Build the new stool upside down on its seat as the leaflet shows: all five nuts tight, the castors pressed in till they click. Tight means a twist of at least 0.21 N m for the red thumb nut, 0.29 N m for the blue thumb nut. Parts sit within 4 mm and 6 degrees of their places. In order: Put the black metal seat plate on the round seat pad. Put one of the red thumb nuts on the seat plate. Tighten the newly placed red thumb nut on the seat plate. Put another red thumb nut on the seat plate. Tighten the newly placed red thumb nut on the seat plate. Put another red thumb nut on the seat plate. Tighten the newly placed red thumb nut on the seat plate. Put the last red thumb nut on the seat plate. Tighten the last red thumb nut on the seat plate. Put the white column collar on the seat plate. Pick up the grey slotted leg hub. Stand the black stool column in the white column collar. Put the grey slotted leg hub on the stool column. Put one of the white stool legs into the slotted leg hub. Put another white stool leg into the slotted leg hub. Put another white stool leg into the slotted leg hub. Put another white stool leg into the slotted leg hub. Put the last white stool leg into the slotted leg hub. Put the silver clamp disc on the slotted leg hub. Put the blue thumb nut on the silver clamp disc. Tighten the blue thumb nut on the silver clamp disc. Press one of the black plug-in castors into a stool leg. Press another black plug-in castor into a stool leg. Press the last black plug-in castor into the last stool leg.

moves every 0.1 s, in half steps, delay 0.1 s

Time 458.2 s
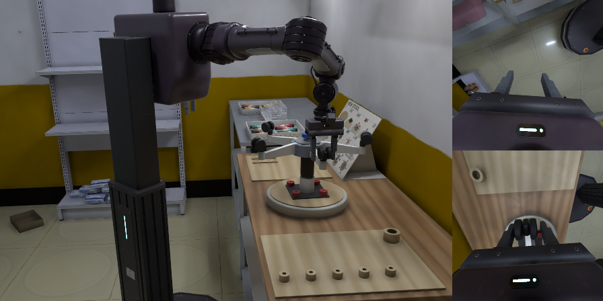C517 R575609583500600500400500491052e547512522 L454609768500600500465500406059e400508726

R497442497
R497424489500502500500
R494422475500504500500e473470482
R490452436500510500500e448438470
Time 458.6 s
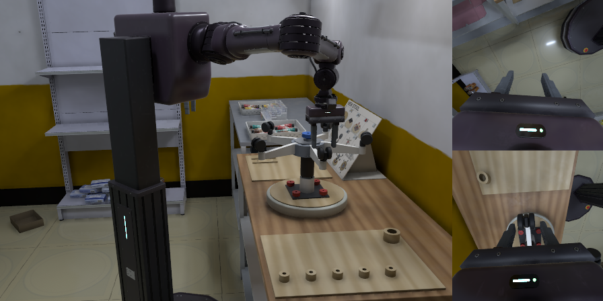C517 R575596582500600500400500492052e544510519 L454609768500600500465500406059e400508726

R487492397500514500500e425414471
R485524381500516500500e426424478
R485542384500516500500
R488552395501514499500
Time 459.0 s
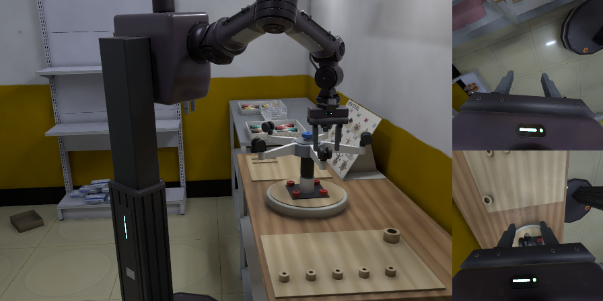C517 R572596560500600500400500503052e529494513 L453608768500600500465500406059e400508726

R490554405501512499500
R491544426500510500500
R493530451500508500500
R494514475
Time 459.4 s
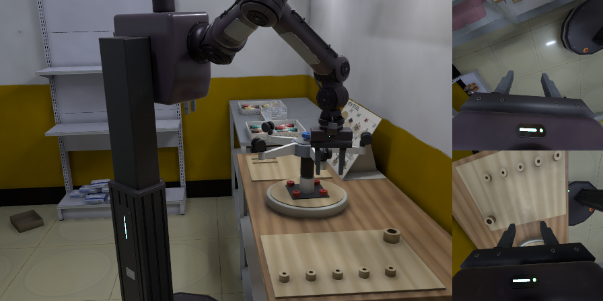C517 R571607542500600500401500512052e522489512 L454609768500600500465500406059e400508726

hold
hold
hold
hold
